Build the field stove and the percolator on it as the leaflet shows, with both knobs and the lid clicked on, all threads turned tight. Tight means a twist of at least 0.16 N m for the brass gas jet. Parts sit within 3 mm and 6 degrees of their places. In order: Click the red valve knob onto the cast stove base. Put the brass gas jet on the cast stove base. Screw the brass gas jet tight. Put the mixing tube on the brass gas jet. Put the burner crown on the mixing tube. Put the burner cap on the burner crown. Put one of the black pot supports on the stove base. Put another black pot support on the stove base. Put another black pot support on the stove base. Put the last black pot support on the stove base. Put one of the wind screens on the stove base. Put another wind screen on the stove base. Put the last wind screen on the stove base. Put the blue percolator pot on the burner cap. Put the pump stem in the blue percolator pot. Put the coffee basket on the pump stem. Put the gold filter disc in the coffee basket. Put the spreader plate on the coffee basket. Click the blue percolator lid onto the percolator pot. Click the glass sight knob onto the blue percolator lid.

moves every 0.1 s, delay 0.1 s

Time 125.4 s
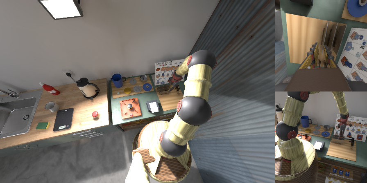C560 R598729392499600499459500591020e576576331

R550503514500508499500
R549503513500508499500
R546503512501508499500
R540502511501507499500
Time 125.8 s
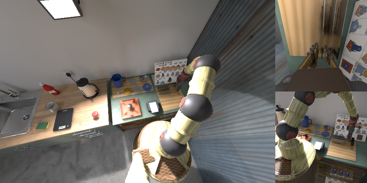C560 R619731398499600499471501596020e587584334

R530501508501505499500
R520500505500503499500
R509499502
R502498500
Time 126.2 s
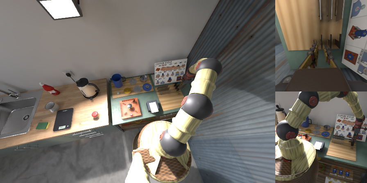C560 R631732402499600499477501597020e594591335

R499498498501500499500
hold
R499498499
hold
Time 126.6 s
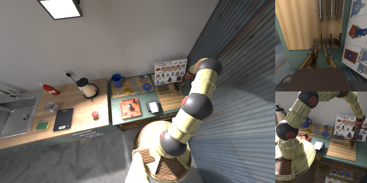C560 R631732402500600500477500597020e595591335

hold
R498498499
R497498499
R497498498
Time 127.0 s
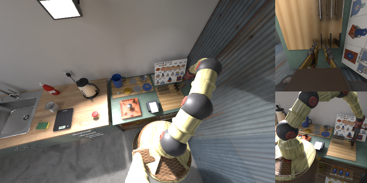C560 R631732402500600500477500597020e595591335

hold
hold
hold
R499507500
R499517500500501500500
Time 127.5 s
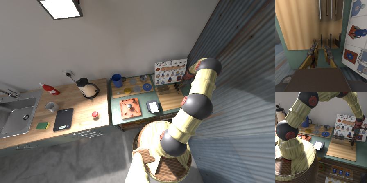C560 R631732402500600500477500597020e595591336

R498525499
R499526499
R499521498
R500513499
